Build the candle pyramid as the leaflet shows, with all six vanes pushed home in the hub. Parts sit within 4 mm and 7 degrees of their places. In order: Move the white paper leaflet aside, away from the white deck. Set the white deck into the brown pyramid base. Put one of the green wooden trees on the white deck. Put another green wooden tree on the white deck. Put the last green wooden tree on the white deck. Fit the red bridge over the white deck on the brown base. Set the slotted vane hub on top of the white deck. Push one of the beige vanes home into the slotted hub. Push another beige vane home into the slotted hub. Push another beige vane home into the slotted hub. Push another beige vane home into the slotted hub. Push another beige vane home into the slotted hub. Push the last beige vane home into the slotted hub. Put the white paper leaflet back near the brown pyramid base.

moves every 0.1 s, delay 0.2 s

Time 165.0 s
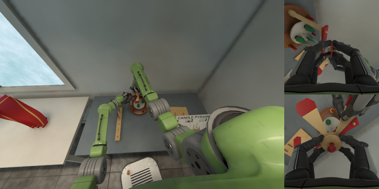C551 R491654383501600502421500562034t518474645i518525645m482525646r482476645e519603310 L471654374553537576489414550000t519507646i518494646m482493646r482506646e446629249

Ri503465483m503465485r503535483
Ri503465483m503465485r503535483
Ri503465483m503465485r503535483
Ri503465483m503465485r503535483
Ri503465483m503466485r503535483 L502499499
Ri503465483m503466485r503535483 L504499500
R500499498i503465484m503466486r503535483
Ri503465484m503465486r503535483
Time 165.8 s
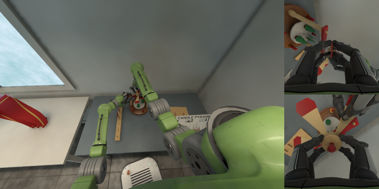C551 R491654383501600502421500562034t518474645i518525645m482525646r482476645e519603311 L471654374553537576489414550000t518507646i518494646m482493646r482507646e446629249

Ri503465483m503465485r503535483
Ri503465483m503465485r503535483
Ri503466483m503466485r503535483 Lt500488494i500518491m500518491r500481490
Ri503466484m503466486r503535483 Lt500495497i500508496m500508496r500491496
Ri503466484m503466486r503535483 Lt500501500i500500501m500500501r500500501
Ri503465483m503465485r503535483 Lt500501500i500499500m500499500r500501500
Ri503465483m503465485r503535483 L502500500t500501500i500498500m500499500r500502500
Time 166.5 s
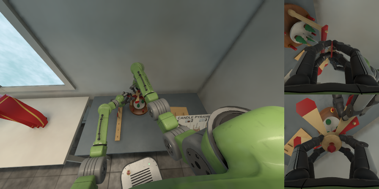C551 R492654383501600502421500562034t518474645i518525645m482525646r482476645e520603310 L471654374553537576489414550000t519508646i518494646m482493646r482507646e446629249

Ri503465483m503466485r503535483 Lt500502500i500498499m500498499r500502499
Ri503465483m503466485r503535483 Lt500504499i500497499m500497499r500504499
Ri503465483m503466485r503535483 Lt500506500i500493500m500493500r500507500
Ri503465483m503466485r503535483 Lt500504500m500494500r500506500
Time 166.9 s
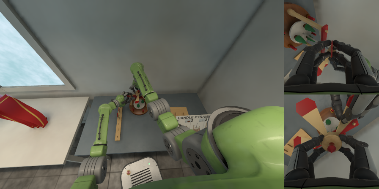C551 R491654383501600502421500562034t518474645i518525645m482525646r482476645e519603310 L472654374553537576490414550003t519510646i518491646m482491647r482509647e446629249

Ri503465483m503466486r503535483
Ri503465483m503466486r503535483
Ri503465483m503466485r503535483
Ri503465483m503466485r503535483
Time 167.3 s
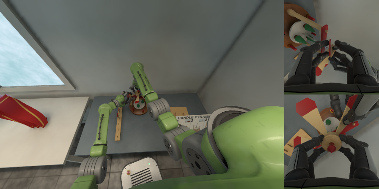C551 R491654383501600502421500562034t518474645i518525645m482525646r482476645e519603310 L472654374553537576489414550014t519515646i518485646m482485646r482515646e446629249

Ri503465483m503466485r503535483
Ri503465483m503466486r503535483
Ri503465483m503466486r503535483
Ri503465483m503466485r503535483 L494498496
Ri503465483m503466485r503535483 L485497492t500503500i500498500m500498500r500502500
Ri503465483m503466486r503535483 L478497488501500502500t500505500i500495500m500496500r500504500
Ri503465483m503466486r503535483 L475499485501501506500
Ri503465483m503466486r503535483 L475501480502504516500i500497500
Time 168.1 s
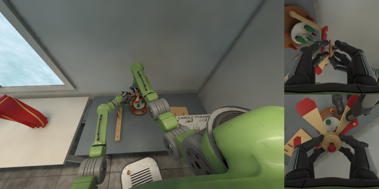C551 R491654383501600502421500562034t518474645i518525645m482525646r482476645e519603310 L468654372553537576490414549017t519516646i518484646m482484646r482516646e445629247

Ri503465483m503466485r503535483 L478505476504506526500
R501499499500492500500i503465483m503466485r503535483 L481508474504508532500
R501499499500481500500i503465483m503466486r503535483 L485510474503510534500
R500499499500473500500i503465483m503466486r503535483 L488509476502511535500
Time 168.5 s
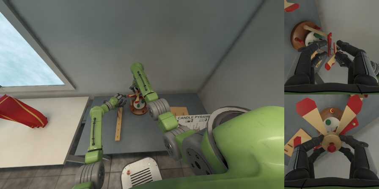C551 R491654383501600502421500562034t518474645i518525645m482525646r482476645e520603310 L459655365547545575510412547024t519520646i518480646m482481646r482519646e445630242

R500499498500469500500i503465483m503466486r503535483 L490510477501512535500
R500499498500468500500i503465483m503466485r503535483 L491510478500513534500
R500499499500469500500i503465483m503466486r503535483 L491512478499514533500
R500499499500469500500i503465483m503466486r503535483 L492513479498515533500
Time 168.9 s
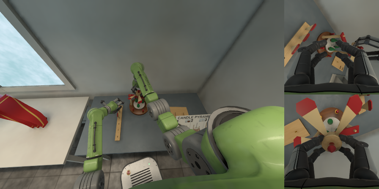C551 R491654383501600502405500532034t518474645i518525645m482525646r482476645e520604311 L452660355532563571558428538024t519520646i518480646m482480646r482520646e446630235

R500499498500468500500i503465483m503466486r503535483 L492515479497516533500
R500499498500471500500i503465483m503466486r503535483 L492519481495516531500
R501499498500476500500i503465483m503466486r503535483 L492525484494516529500
R501499499500485500500i503465483m503466486r503535483 L494525490495512523500
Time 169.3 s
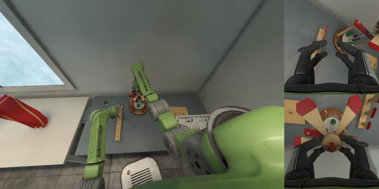C551 R491654383499600502401500486034t518474645i518525645m482525646r482476645e520606311 L448666347513575564591465523024t519520646i518480646m482480646r482520646e448630230

R500500499500493500500i503465483m503466486r503535483 L496522496497507514500
Ri503465483m503466486r503535483 L498515500498503506500
Ri503465483m503466486r503535483 L500509500499501502500
Ri503465483m503466486r503535483 L501503500
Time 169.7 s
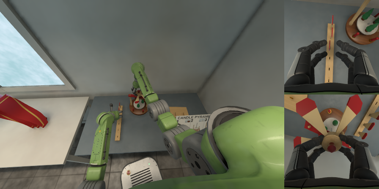C551 R491654382499600501407500463034t518474645i518525645m482525646r482476645e520606311 L445676342498581558600498507024t519520646i518480646m482480646r482520646e448631229

Ri503465483m503466486r503535483
Ri503465483m503466486r503535483 L500500499
Ri503465483m503466486r503535483
Ri503465483m503466486r503535483
Ri503465483m503466486r503535483
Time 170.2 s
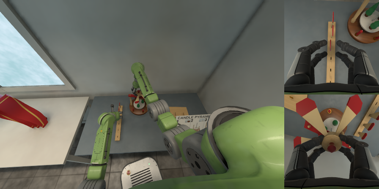C551 R491654382499600501407500463034t518474645i518525645m482525646r482476645e520606311 L445679343497582557600500506024t519520646i518480646m482480646r482520646e448632229

Ri503465483m503466486r503535483
Ri503465483m503466486r503535483
Ri503465483m503466486r503535483 Li500501500m500501500
Ri503465483m503466486r503535483 L500505502t500497500i500504500m500504500r500496500
Ri503465483m503466486r503535483 L500514505
Ri503465483m503466486r503535483 L499520507t500499501i500501500m500501500r500499500
Ri503465483m503466486r503535483 L499520507t500497499i500506498m500506498r500494498
Ri503465483m503466486r503535483 L499518505t500499500i500501500m500501500r500499500
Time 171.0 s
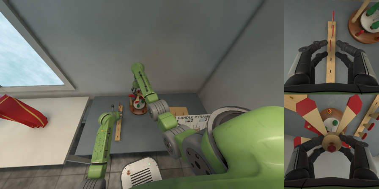C551 R491654383499600502407500463034t518474645i518525645m482525646r482476645e520606311 L445682344497582557600500506019t519518646i518483646m482483646r482517646e448632231

Ri503465483m503466486r503535483 L500514503t500495499i500508498m500507498r500493498
Ri503465483m503466486r503535483 L500508502t500502501i500498501m500498501r500502501
Ri503465483m503466486r503535483 L500504501t500501501
Ri503465483m503466486r503535483 L500502500t500501501
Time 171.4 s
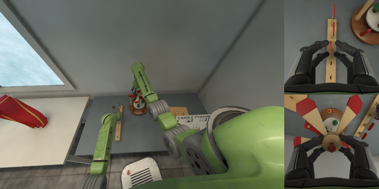C551 R491654382499600501407500463034t518474645i518525645m482525646r482476645e520606311 L444689346497582557600500506014t519516646i518486646m482486646r482514646e448634233

Ri503465483m503466486r503535483
Ri503465483m503466486r503535483
Ri503465483m503466486r503535483
Ri503465483m503466486r503535483
